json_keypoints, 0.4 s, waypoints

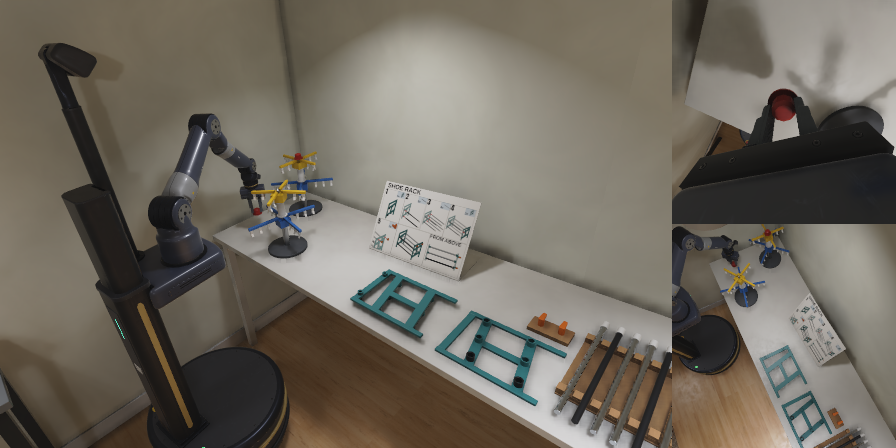R 557 190 120, 1 -1 -100, 70 -72 1, 31. Base. Camera -517 -1253 960, 66 58 -48, 62 -78 -10
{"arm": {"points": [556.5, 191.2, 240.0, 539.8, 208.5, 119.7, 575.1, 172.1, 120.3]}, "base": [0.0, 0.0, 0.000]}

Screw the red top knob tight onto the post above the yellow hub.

{"arm": {"points": [541.9, 142.6, 378.5, 533.9, 145.9, 258.4, 552.7, 138.3, 258.7]}}
